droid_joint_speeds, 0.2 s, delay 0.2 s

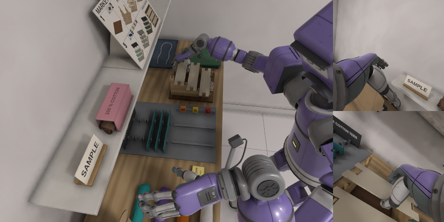R joints 15 56 30 73 62 -64 -19, 403 -636 135, 3 0 -100, 97 -24 3, 54, tips 15 11 124, 23 80 125, 6 80 125, -11 43 56. L joints 74 34 -13 126 24 -96 82, 551 206 518, 70 -46 -55, -68 -66 -31, 96, tips 15 12 123, 21 -106 124, 4 -106 125, -13 -107 122. Torso joints 486. Base. Camera 525 405 1026, -1 -63 -77, -100 7 -5

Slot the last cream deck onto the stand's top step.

[-0.02, 0.04, 0.03, 0.05, 0.01, -0.06, 0.04, 0.31, 0.000, -0.032, 0.000, 0.000, 0.030, 0.001, 0.000, 0.030, 0.000, -0.002, -0.003, 0.015, 0.00, 0.00, 0.00, 0.00, 0.00, 0.00, 0.00, 0.00, 0.000, 0.000, 0.000, 0.000, 0.000, 0.000, 0.000, 0.000, 0.000, 0.000, 0.000, 0.000, 0.000, 0.000, 0.000, 0.00]
